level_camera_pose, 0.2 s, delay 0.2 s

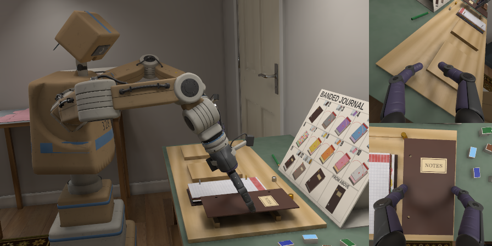R 125 399 906, 42 91 4, 10 0 -99, 94, tips 0 -58 146, 0 53 147. L 110 393 1565, 29 62 -73, -74 -33 -58, 32, tips 0 24 146, 0 -24 147. Base. Camera 465, -1 22 98, 100 6 0
R531600477542591504510500401094t500500500i500500500 L528598641529562427426467442032t500500500i500500500 B500500500

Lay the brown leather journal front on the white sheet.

R527597493542591504510500401079t500505501i500491500 L531597639534567434429472436031
